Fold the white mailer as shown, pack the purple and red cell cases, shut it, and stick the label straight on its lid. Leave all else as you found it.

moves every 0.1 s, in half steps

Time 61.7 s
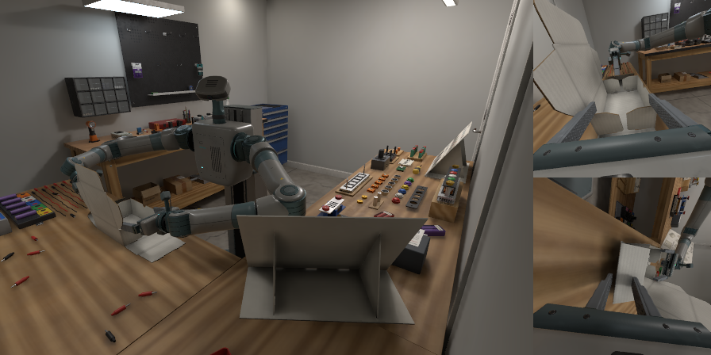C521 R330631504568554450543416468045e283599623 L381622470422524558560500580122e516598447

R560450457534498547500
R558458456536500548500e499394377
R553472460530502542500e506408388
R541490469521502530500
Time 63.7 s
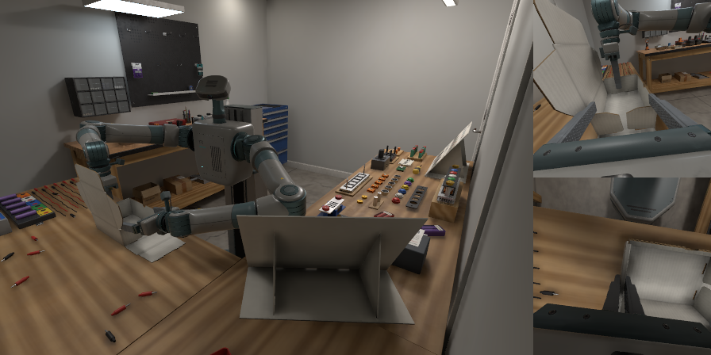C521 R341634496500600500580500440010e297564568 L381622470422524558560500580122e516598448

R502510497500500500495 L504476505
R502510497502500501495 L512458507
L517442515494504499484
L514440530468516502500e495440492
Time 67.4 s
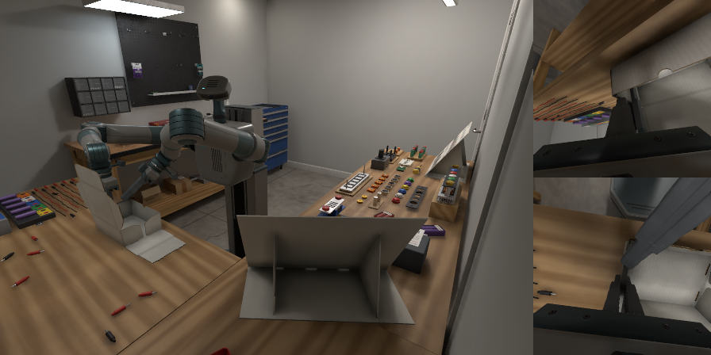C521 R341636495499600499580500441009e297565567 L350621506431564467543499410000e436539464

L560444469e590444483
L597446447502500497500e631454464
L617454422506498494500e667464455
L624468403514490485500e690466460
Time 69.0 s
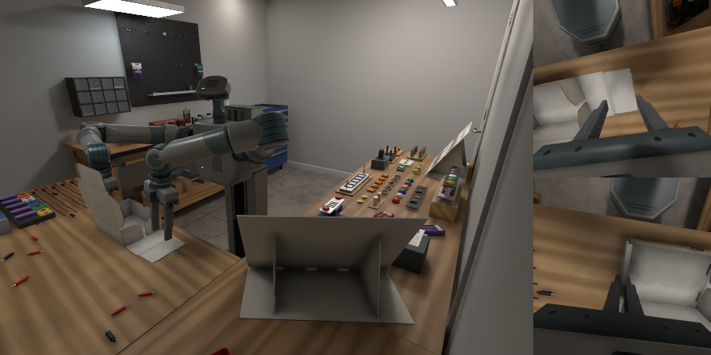C521 R341636495498600499580501441009e297565567 L410628447489599500577508437066e500542450

L507582493
L495564504
L490548508e476516492
L485530509
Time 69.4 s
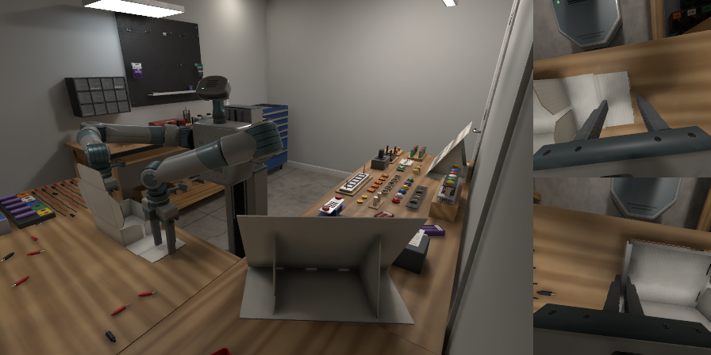C521 R341636495498600499580501441009e297565567 L411639446495600504580506441066e495547448

L484516511
L482504510
L482500510
L484490511
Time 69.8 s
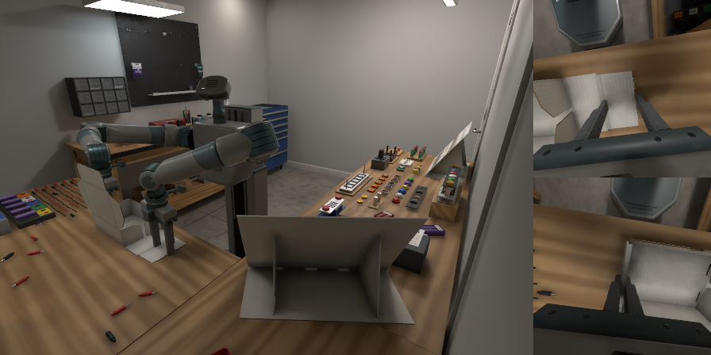C521 R341636495498600499580501441009e297565567 L409641448496600503580505441067e492547448

L486476508
L484458511
L477442514
L466430524506502509500e501472510
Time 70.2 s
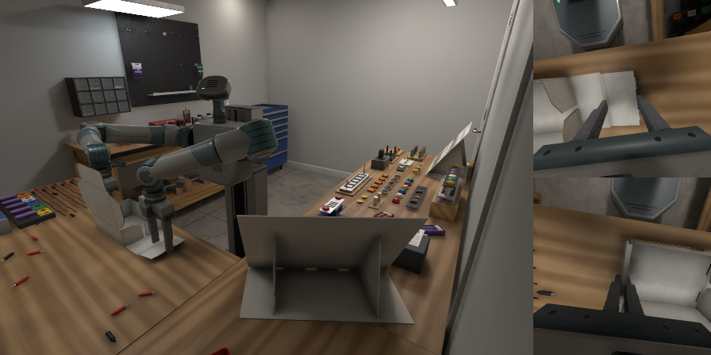C521 R341636495498600499580501441009e297565567 L408636448496600503580505441068e491545449

L454424533513502517500e508478510
L440426543517502525500
L431436551521500530500
L423452556523500531500
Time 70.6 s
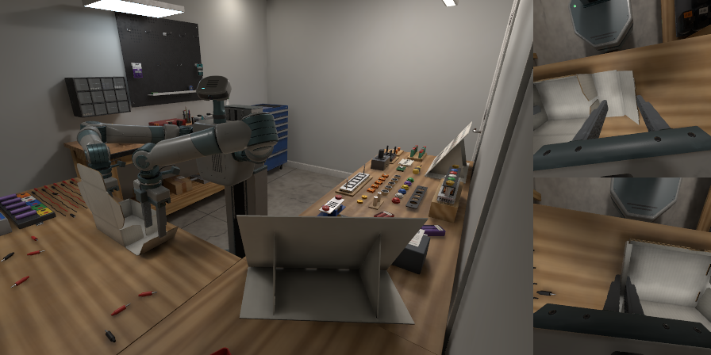C521 R341636495498600499580501441009e297565567 L401624454487599509579516441067e492541450

L432460549523500531500
L489448507523500531500
R500544504 L554434456521500530472e621538502
L597456419517500525500
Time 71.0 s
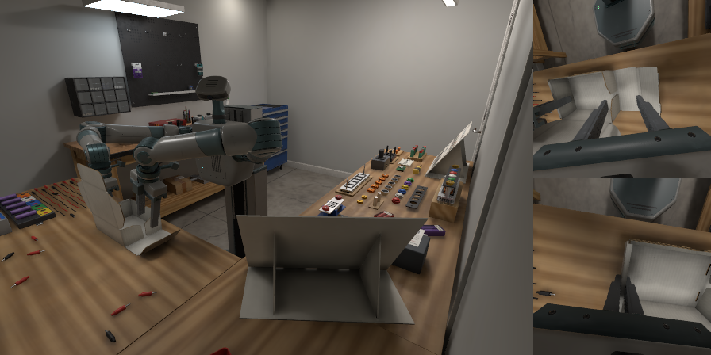C521 R341636495499600499580500441009e297565567 L397616457472594521575535444065e499545449

L606496408513500520460
L597536412512502515500
L584562418510502514486e580572505
L556604443516500517500e561584500
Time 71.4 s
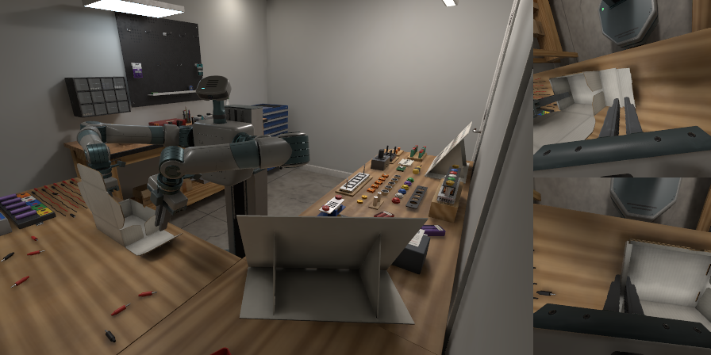C521 R341636495499600499580501441009e297565567 L413618443463589528571547447011e518556450

L523640474518500523490e544594497
L482632510525500532500
L451590533530500540500
L433536548530498542500
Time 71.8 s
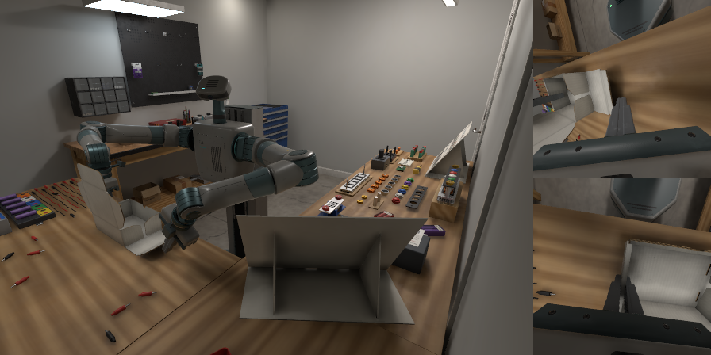C521 R341636495498600499580501441009e297565567 L414637441450578538562563453000e523571449

L427500553530498540520
L431480551526498535500
L436474545521500530539
Re498528496 L454480533515500521500e492538497
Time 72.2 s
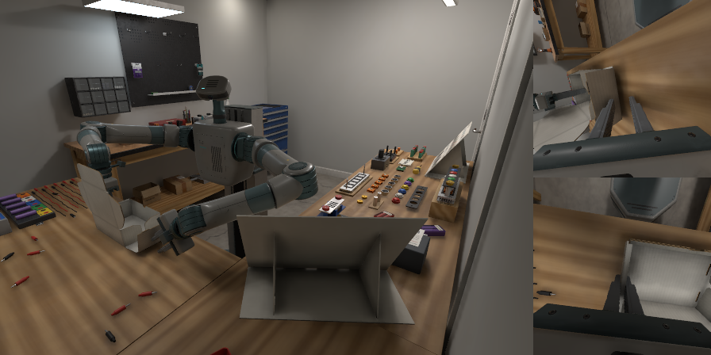C521 R341636495498600499580501441009e297565567 L404635448436560548548580464042e524579449

Le490530496
hold
hold
hold
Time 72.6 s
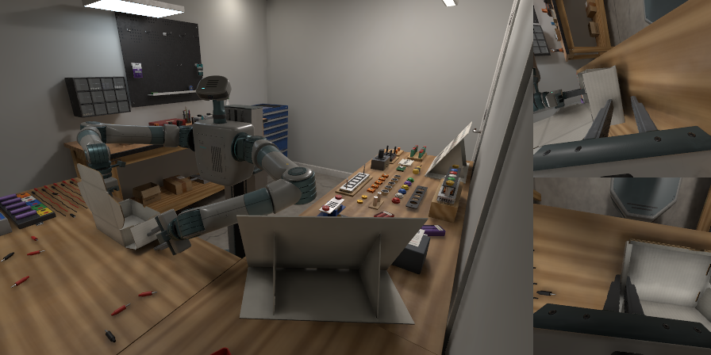C521 R341636495498600499580501441009e297565567 L400634451433554550543584467042e523583448

hold
L488500509502500501500
L480500513504500505500e494518499
L474496519506500506500e492522497
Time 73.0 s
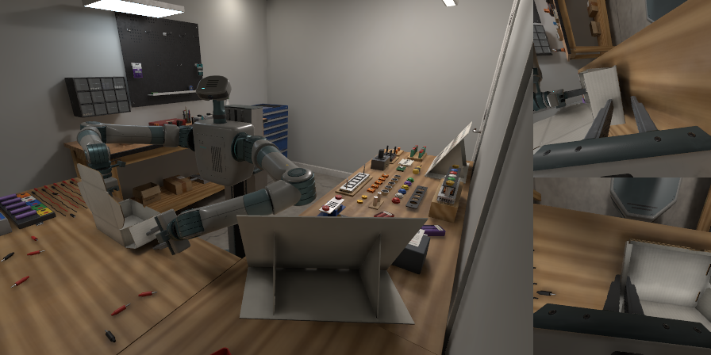C521 R341636495498600499580501441009e297565567 L399634452432552551542585469042e522584448

L470492521e486524496
L466480524498500496500e481496493
L460466530490500486503e465468488
L450456539478502467500e439434481
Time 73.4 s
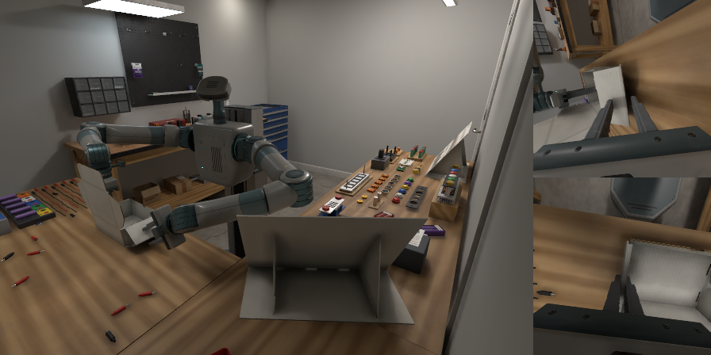C521 R341636495498600499580501441009e297565568 L394631456432554550543584468045e520585447

L439450545466502453505e406402477
L440458543464500452500e392392480
L445474536469498459500
L457492527477498472500
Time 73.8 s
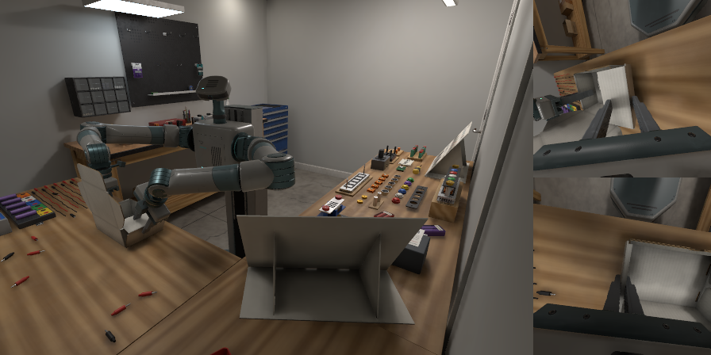C521 R341636495499600499580501441009e297565567 L386624462448576539561565455047e506570444

L468504520483500478487
L477514514477500469500
L484520511466500456495
L489530507453500435500e344388523
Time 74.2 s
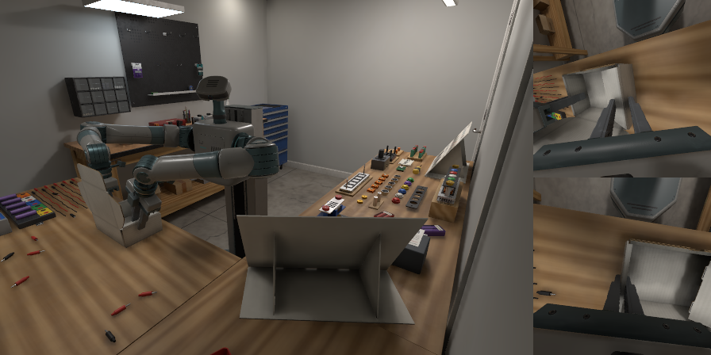C521 R341636495498600499580501441009e297565567 L382626465463588528571547447030e494560444

L493538503445500426497e313384539
L497546498448500432500e322408544
L498552496459500449500e355446540
L501546494475500468500
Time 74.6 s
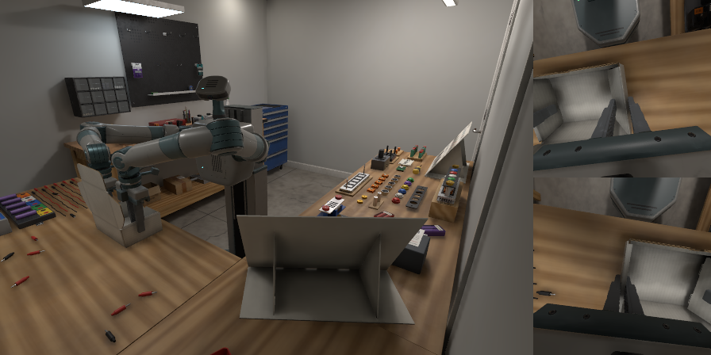C521 R341636495499600499580500441009e297565567 L382632465496600503580505440028e467545450

L505532492489500484489
L508520491
L506516494500500500490
L506514494500500500491
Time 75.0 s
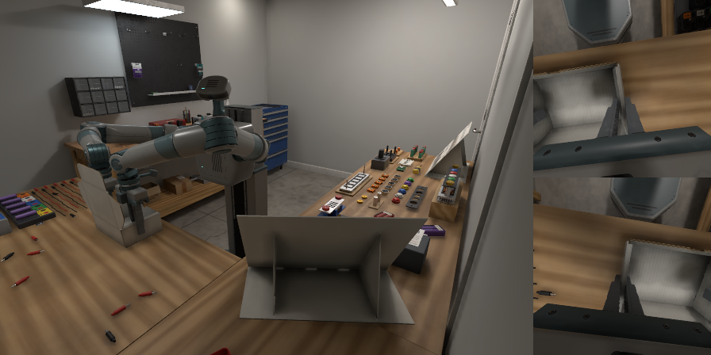C521 R341636495499600499580501441009e297565567 L383634464500600500581500441014e462544452

L502512497500502500492
hold
R501540503 L499510497500502500494
R502524504 L498510499501500498495
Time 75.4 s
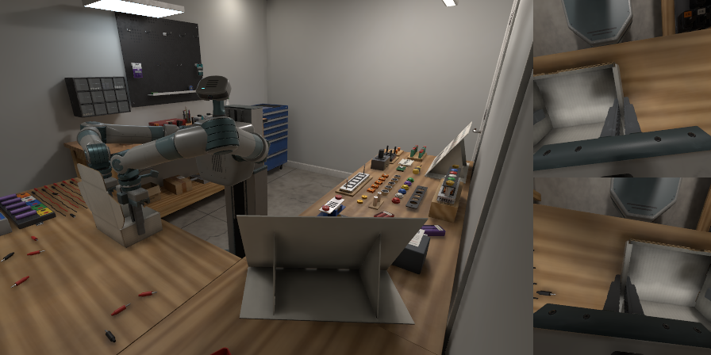C521 R341636495499600499580501441009e297565567 L383634464499600500580501440009e464544451

R503502502502500497519 L498508499
R505474503
R506428501
R517382506497498501500e510434506 L503508502
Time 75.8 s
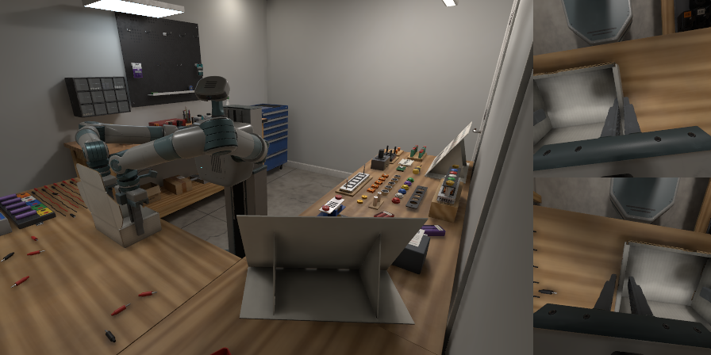C521 R341632495500600500580500441028e297564567 L383635464500600500580500441008e464544451

R533366511491494504500e514418511
R567374506468482513500
R600398499446470523500
R632438481427458530500
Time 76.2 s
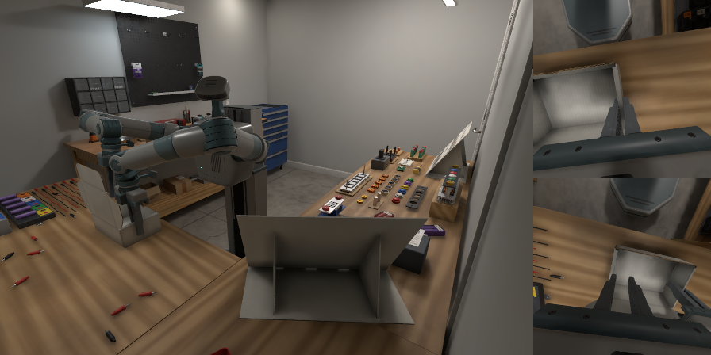C521 R352613495493598482586497449028e299551570 L383635464500600500580500441008e463544451

R647470464420452535486
R653498447418450534500
R651514436420452530484
R639520431434460523500
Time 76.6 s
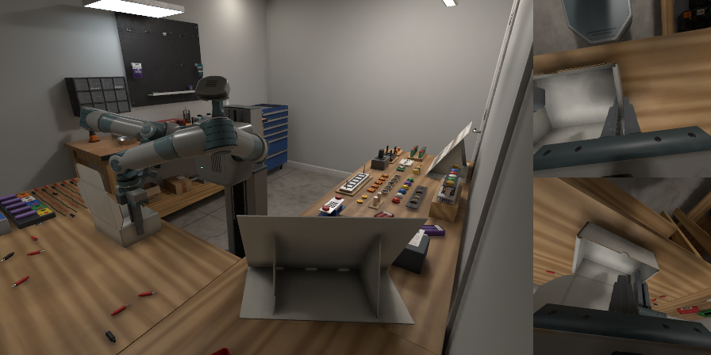C521 R375612487486578439597498475000e306547562 L383635464500600500580500441008e463544451

R622524430452470517500
R593522433470482510500
R566524442
R539526460 L503512502
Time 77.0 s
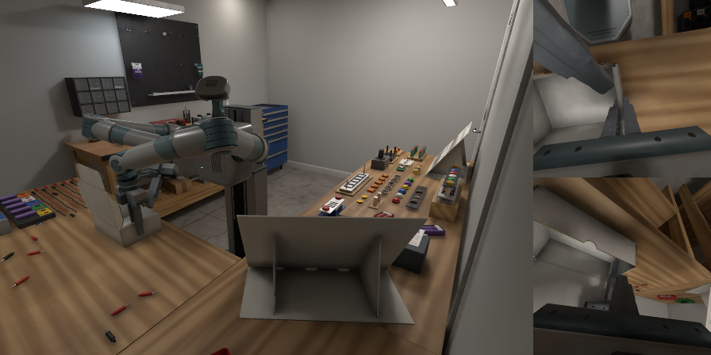C521 R389616477488566426599501485000e316554546 L383635464500600500580500441008e463544451

R518532478 L503518502
R507536493 L503526502
R500540500 L503536502
R499538502e500528493 L503542502
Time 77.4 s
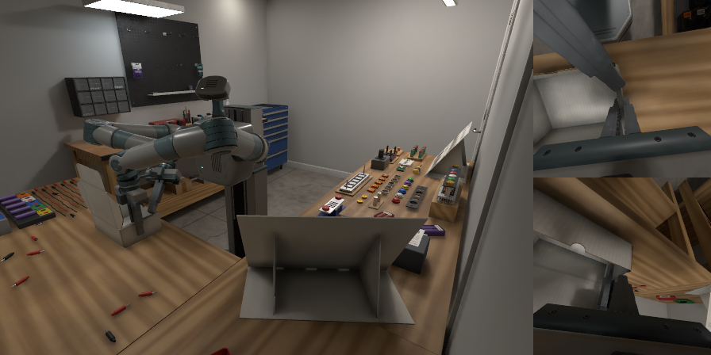C521 R391620475489564424599500485000e318558542 L383635464500600500580500441009e463544451

R499544502e500528493 L503550502
R497544501e499524494 L503552502
L503550502
hold
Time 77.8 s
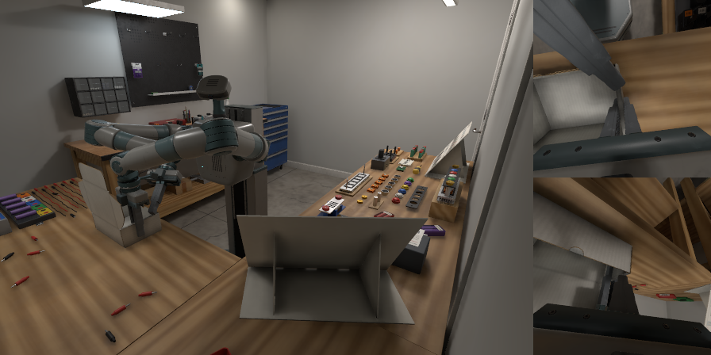C521 R391621475488562423599500485000e318559542 L383636464499600499580500441010e463545451

hold
hold
hold
hold
hold
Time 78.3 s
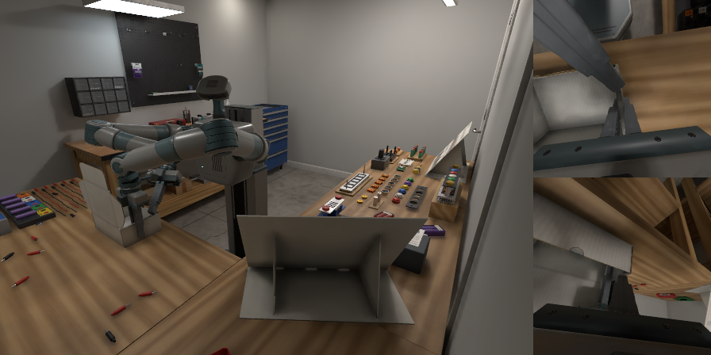C521 R391621475488562422599500485000e318560542 L383637464499600499580500441009e463546451

R497506501 L501522503
R493476507513500498500 L500506504
R477452530514504497500 L500500504
R457430558511508497514 L500494504501502498522
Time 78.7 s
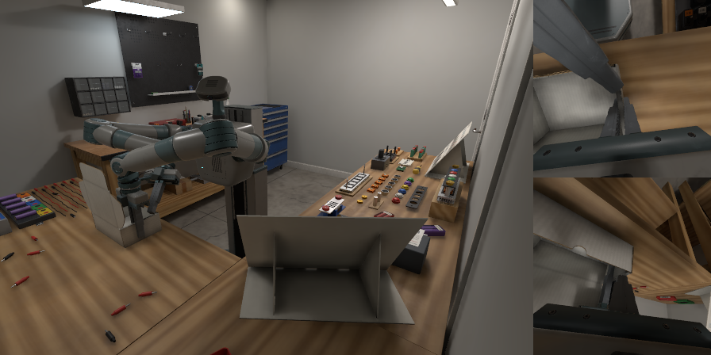C521 R391620475488565425599500485000e317557544 L383637464500600499580500441009e463545451

R433418588511512497500 L501470506
R415420603511514497531 L503442507501500498500e506470509
R400420605512516496500 L507402507e517452515
R390422601512516496517 L516376508498500503500e532438520
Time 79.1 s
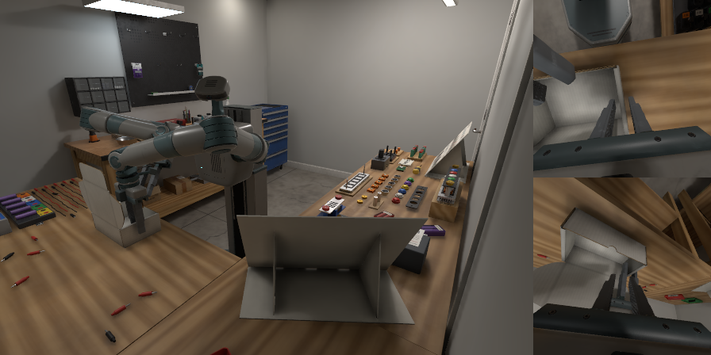C521 R378606489485570430598499478031e308545559 L383630464500600500580500440031e464541452

R384424595514518497500 L532358508483508516500e575422523
R380426590514518497517 L553350509467516531503e622414527
R380426588514518497500 L577352505454522544500e670422530
R381428586513516498518 L598360502448524550535
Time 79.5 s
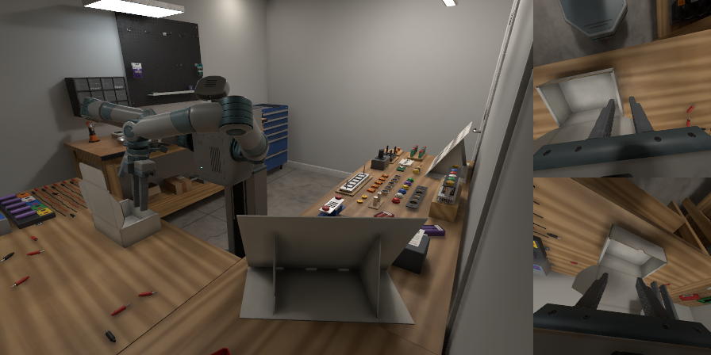C521 R359595504480575437595499469065e297539583 L389607465487598486576501435034e480528456

R388432578511516497500 L602378495450524547500
R396440569511514497512e470502627 L598396490455522542526
R412452554508512498500 L582420485463518533500
R430464541507510500507 L563438485471514527512
